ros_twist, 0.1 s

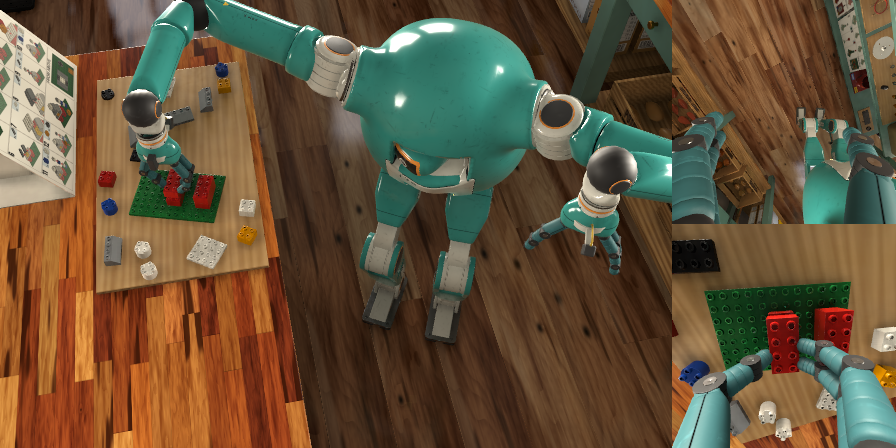R 321 -529 872, -1 5 -100, -16 99 5, 25, tips 0 -21 144, 12 22 146, -12 22 146. L 371 297 1032, 1 0 -100, 0 -100 0, 126, tips 0 75 145, 12 -74 147, -12 -74 147. Base. Camera 1152 112 2158, -53 -17 -83, -29 96 -1

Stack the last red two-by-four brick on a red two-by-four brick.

right_twist: {linear: {x: -0.003, y: -0.003, z: -0.029}, angular: {x: 0.02, y: 0.00, z: 0.00}}
right_gripper: {position: 0.010}
right_thumb: {thumb_x: 0.000, thumb_y: 0.000, thumb_z: 0.000}
right_index: {index_x: 0.000, index_y: 0.000, index_z: 0.000}
right_middle: {middle_x: 0.000, middle_y: 0.000, middle_z: 0.000}
left_twist: {linear: {x: 0.000, y: 0.000, z: 0.000}, angular: {x: 0.00, y: 0.00, z: 0.00}}
left_gripper: {position: 0.126}
left_thumb: {thumb_x: 0.000, thumb_y: 0.000, thumb_z: 0.000}
left_index: {index_x: 0.000, index_y: 0.000, index_z: 0.000}
left_middle: {middle_x: 0.000, middle_y: 0.000, middle_z: 0.000}
cmd_vel: {linear: {x: 0.000, y: 0.000}, angular: {z: 0.00}}
